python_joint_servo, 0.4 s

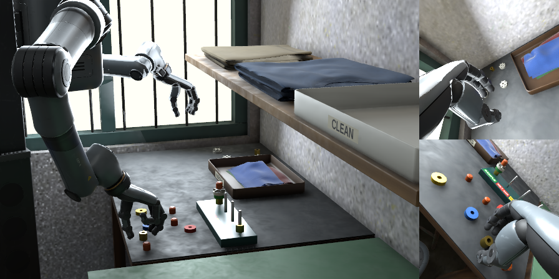R joints -57 63 -36 121 -64 -34 108, 153 -255 23, 1 -1 -100, 100 -2 1, 41, tips 17 18 124, 26 76 124, 6 76 124, -13 40 67. L joints 14 60 -40 124 22 -63 56, 532 211 190, 4 -1 -100, -100 8 -4, 35, tips 17 -21 124, 26 -72 125, 6 -73 124, -15 -73 121. Torso joints 722. Base. Camera -443 -1588 633, 49 83 -26, 86 -51 -1
right.servo_j([-0.999, 1.095, -0.632, 2.120, -1.124, -0.600, 1.882])
right.gripper.move(0.041)
right.move_thumb(0.017, 0.018, 0.124)
right.move_index(0.026, 0.076, 0.124)
right.move_middle(0.006, 0.076, 0.124)
right.move_ring(-0.013, 0.040, 0.067)
left.servo_j([0.246, 1.053, -0.692, 2.158, 0.376, -1.092, 0.984])
left.gripper.move(0.035)
left.move_thumb(0.017, -0.021, 0.124)
left.move_index(0.026, -0.072, 0.125)
left.move_middle(0.006, -0.073, 0.124)
left.move_ring(-0.015, -0.073, 0.121)
torso.move(0.722)
base.move(0.000, 0.000, 0.000)

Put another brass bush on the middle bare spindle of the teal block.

right.servo_j([-0.997, 1.095, -0.633, 2.119, -1.120, -0.598, 1.881])
right.gripper.move(0.032)
right.move_thumb(0.017, 0.023, 0.124)
right.move_index(0.026, 0.072, 0.124)
right.move_middle(0.006, 0.071, 0.124)
left.servo_j([0.246, 1.052, -0.692, 2.157, 0.376, -1.091, 0.984])
left.move_middle(0.006, -0.072, 0.124)
